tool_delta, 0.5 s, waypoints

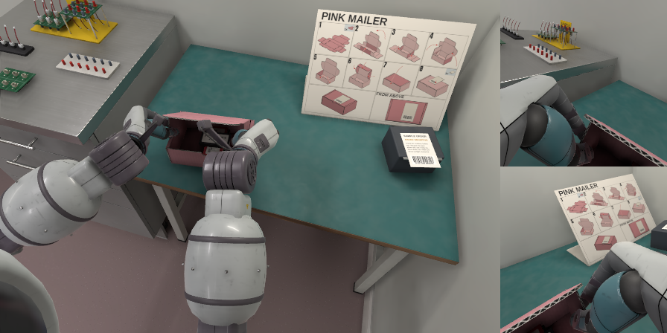R -11 629 539, -29 73 61, 86 -8 50, 0, tips 25 42 154, 24 70 156, 9 56 79. L -213 633 572, 47 73 49, 67 7 -74, 0, tips 20 -44 154, 24 -71 155, 9 -56 79. Base. Camera 740, 0 82 58, 100 0 0

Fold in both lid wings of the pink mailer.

R501498500502500498516t498488499i499515497m500497507 L498500502501498499501t498485496i503515495m500500500 B500500500
